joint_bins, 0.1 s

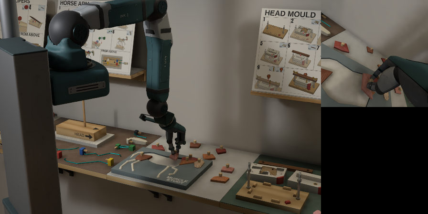R joints -13 77 107 -41 1, 508 122 64, -1 1 -100, 98 21 -1, 2, tips 15 33 124, 16 57 126, 6 43 70. Torso joints 968. Camera -473 -1338 820, 50 80 -31, 84 -54 -2

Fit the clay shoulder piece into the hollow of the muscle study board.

128 129 127 129 128 0 128 128 128 128 128 128 128 128 128 128
